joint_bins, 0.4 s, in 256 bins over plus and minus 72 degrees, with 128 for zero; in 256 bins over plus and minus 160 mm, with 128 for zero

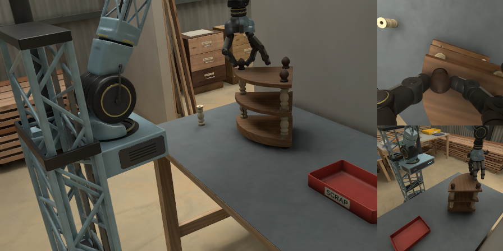R joints -5 24 11 101 -6 56 52, 690 150 290, 0 0 -100, 83 -56 0, 25, tips 0 -25 176, 30 97 175, 0 23 178, -30 98 175. Torso joints 474. Base. Camera -301 -1013 684, 48 78 -39, 82 -56 -10

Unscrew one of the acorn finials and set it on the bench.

141 130 145 127 120 130 65 17 128 128 128 128 127 129 128 128 128 128 126 129 128 128 128 128
